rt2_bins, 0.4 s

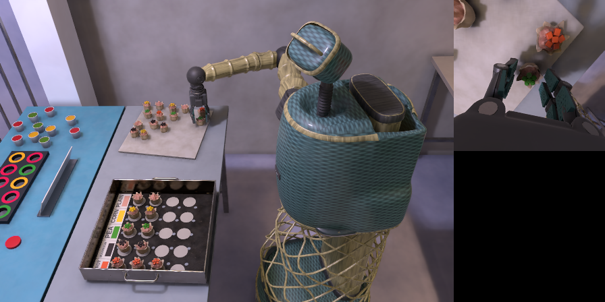R 424 -588 55, 1 0 -100, -100 7 -1, 54. Base. Camera 530 1080 1261, -10 -75 -65, -98 18 -5

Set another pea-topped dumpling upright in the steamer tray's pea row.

0 128 128 118 128 128 128 133 128 128 128
